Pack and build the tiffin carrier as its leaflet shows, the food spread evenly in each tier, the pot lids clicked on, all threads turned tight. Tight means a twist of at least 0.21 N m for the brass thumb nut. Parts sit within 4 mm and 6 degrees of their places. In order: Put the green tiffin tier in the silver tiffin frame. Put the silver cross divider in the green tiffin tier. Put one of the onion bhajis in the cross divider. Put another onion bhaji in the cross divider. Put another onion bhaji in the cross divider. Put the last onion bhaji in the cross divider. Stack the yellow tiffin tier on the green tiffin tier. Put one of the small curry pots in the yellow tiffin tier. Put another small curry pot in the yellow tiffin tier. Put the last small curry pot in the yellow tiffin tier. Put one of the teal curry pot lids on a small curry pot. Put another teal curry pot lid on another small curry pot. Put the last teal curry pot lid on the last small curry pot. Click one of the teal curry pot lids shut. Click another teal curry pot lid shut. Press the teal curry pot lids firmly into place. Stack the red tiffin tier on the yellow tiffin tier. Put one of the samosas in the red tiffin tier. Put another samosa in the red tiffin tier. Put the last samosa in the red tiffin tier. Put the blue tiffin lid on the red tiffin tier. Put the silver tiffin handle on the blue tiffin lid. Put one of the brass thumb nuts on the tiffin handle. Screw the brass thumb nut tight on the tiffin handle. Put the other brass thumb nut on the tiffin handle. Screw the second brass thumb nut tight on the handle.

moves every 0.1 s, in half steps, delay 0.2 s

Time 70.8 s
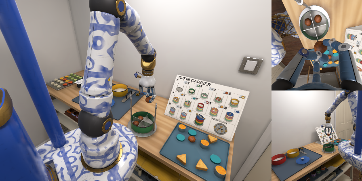C530 R514614415500600499598500521036t500523615i524513647m476513647e480502360

R501600498502500499500
R501582498
R503558497
R503532497
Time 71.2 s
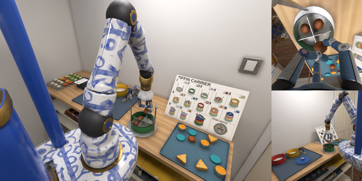C530 R513639416499600499598501520036t500523615i524513647m476513647e489511376

hold
R500500500
hold
R502502501
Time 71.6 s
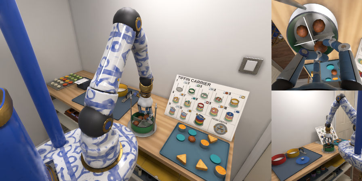C530 R513645416500600500598500520036t500523615i524513647m476513647e491513378

R509518502
R514534504
R511540503
R506536500499500498500
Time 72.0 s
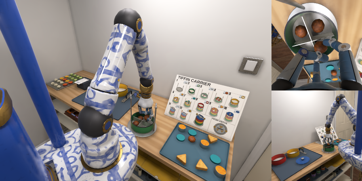C530 R515648416500600500598500520036t500523615i524513647m476513647e493515381

R501526496
R498522494t500500499i496502501
hold
Rt500500501
